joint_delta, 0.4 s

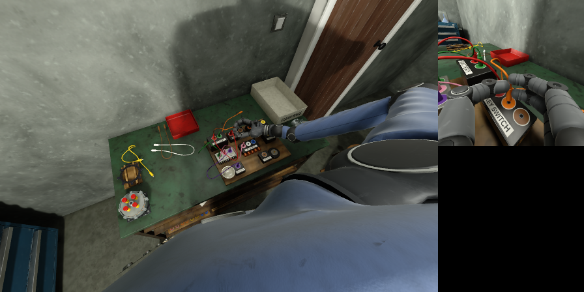R joints 43 69 -102 94 29 24 150, 672 -378 915, 63 73 -26, 76 -65 2, 0, tips 0 -14 159, 15 4 161, -15 12 161. Torso joints 943. Base. Head -24 58. Camera 117 -36 1744, 48 -21 -85, -40 -92 0

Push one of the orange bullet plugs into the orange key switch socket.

R496503499499502503500500t500504497i500497498m500496498 B500500500
